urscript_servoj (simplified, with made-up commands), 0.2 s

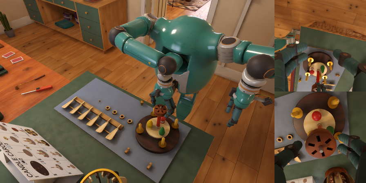R joints 113 23 -77 83 99 -87 6, 435 94 211, 5 2 -100, 21 98 3, 71, tips 0 -45 146, 12 43 147, -12 43 147. L joints 92 96 -57 110 -69 102 49, 392 365 306, 0 0 -100, 99 17 0, 50, tips 0 34 145, 12 -33 147, -12 -33 147. Torso joints 467. Base. Camera 946 321 850, -59 -41 -69, -58 81 0
right: servoj([1.9728, 0.4098, -1.3486, 1.4503, 1.7302, -1.5200, 0.0984])
right: rq_move(112)
right: set_thumb([0.000, -0.045, 0.146])
right: set_index([0.012, 0.043, 0.147])
right: set_middle([-0.012, 0.043, 0.147])
left: servoj([1.6103, 1.6748, -1.0025, 1.9156, -1.2117, 1.7814, 0.8606])
left: rq_move(155)
left: set_thumb([0.000, 0.034, 0.145])
left: set_index([0.012, -0.033, 0.147])
left: set_middle([-0.012, -0.033, 0.147])
set_torso([0.467])
set_base([0.000, 0.000, 0.0000])

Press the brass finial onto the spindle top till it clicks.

right: servoj([1.9876, 0.4134, -1.3359, 1.4433, 1.7436, -1.5372, 0.0938])
right: rq_move(110)
right: set_index([0.012, 0.044, 0.147])
right: set_middle([-0.012, 0.044, 0.147])
left: rq_move(153)
